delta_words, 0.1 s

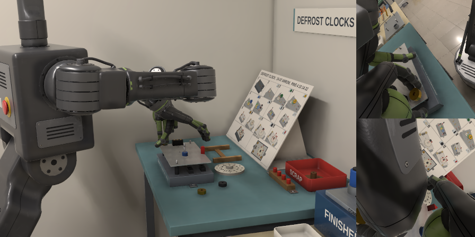R 0 429 1377, 7 99 -11, 96 -3 28, 96, tips 14 -34 107, 21 126 109, 4 128 110, -12 128 107, -30 123 86. L -68 429 1452, 1 100 -1, -20 1 98, 39, tips 15 -22 124, 24 -73 126, 6 -78 126, -10 -41 65, -21 -38 59. Base. Camera 514, -1 24 97, 100 3 0

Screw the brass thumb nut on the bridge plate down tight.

R right 2 up 31 near 11 ccw 3t501500501i500500500m500501500r500500500l500500499 L left 16 down 1 away 2 tipaway 0 close 5t500500500i500504499m500507499r500500500l500500500 B500500500
